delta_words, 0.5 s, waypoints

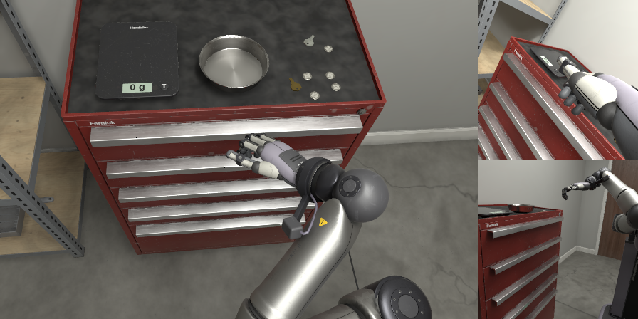R 61 584 301, -41 91 9, -47 -29 83, 0, tips 53 81 67, 19 68 89, 4 72 94, -11 68 91. Camera 1630, 6 87 49, 100 -7 0

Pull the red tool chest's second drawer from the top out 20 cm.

R left 19 down 17 tipnear 8 ccw 3 tipleft 7t501499500i500500500m500499499r500498498
